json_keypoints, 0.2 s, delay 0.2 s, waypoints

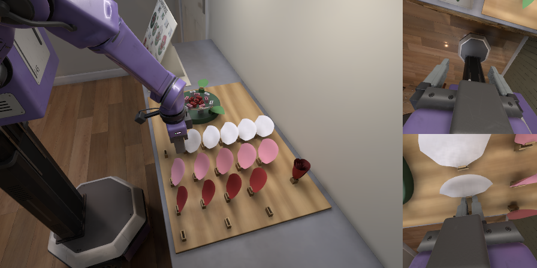R 458 -251 38, 5 0 -100, -4 -100 0, 14. L 270 107 257, 0 0 -100, 0 -100 0, 94. Base. Camera 387 -716 557, 21 68 -71, 95 -30 -1
{"right": {"points": [451.2, -251.5, 157.9, 458.4, -234.4, 38.2, 457.1, -267.9, 38.0]}, "left": {"points": [269.6, 107.2, 377.5, 269.7, 50.2, 257.5, 269.7, 164.2, 257.5]}, "base": [0.0, 0.0, 0.000]}

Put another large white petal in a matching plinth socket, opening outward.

{"right": {"points": [451.9, -251.1, 173.5, 458.1, -235.8, 53.6, 456.9, -266.5, 53.6]}, "left": {"points": [270.6, 106.9, 377.3, 270.7, 50.0, 257.2, 270.7, 164.0, 257.3]}}
